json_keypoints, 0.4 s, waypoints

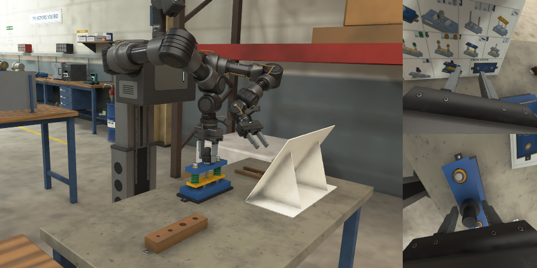R 429 -114 144, -1 0 -100, 99 -13 -1, 55. L 542 107 177, 77 -26 -58, -32 -95 0, 42. Camera 1187 -1156 506, -59 78 -21, 79 61 4
{"right": {"points": [430.1, -114.0, 264.2, 392.4, -108.8, 144.4, 466.5, -118.7, 144.0]}, "left": {"points": [448.8, 137.6, 246.6, 532.0, 77.6, 177.0, 551.5, 136.3, 177.2]}}

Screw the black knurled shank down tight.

{"right": {"points": [429.7, -113.1, 263.7, 404.1, -140.7, 143.8, 454.9, -85.8, 143.6]}, "left": {"points": [448.8, 137.5, 247.0, 531.9, 77.5, 177.4, 551.5, 136.2, 177.6]}}
